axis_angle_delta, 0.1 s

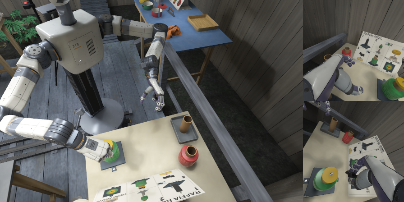R 635 -312 212, 1 0 -100, 86 51 0, 13, tips 15 32 124, 24 59 126, 7 60 125, -10 43 57, -22 41 51. L 625 -1 229, 8 -72 -69, -99 -11 0, 76, tips 15 -1 124, 23 -92 125, 6 -92 125, -10 -40 66, -22 -39 59. Camera 925 -374 906, -37 48 -80, 76 65 4

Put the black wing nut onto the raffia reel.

right position: -2.7 2.6 -0.1; rotation: 0.05 0.06 -1.00 9.6; gripper: 0.0; thumb: 0.1 0.9 -0.3; index: -0.1 -0.5 -0.1; middle: 0.0 -0.4 -0.1; ring: 0.0 0.0 0.1; little: 0.0 0.0 0.0
left position: 0.0 0.0 0.0; index: 0.0 0.0 0.0; middle: 0.0 0.0 0.0; ring: 0.0 0.0 -0.1; little: 0.0 0.0 0.0
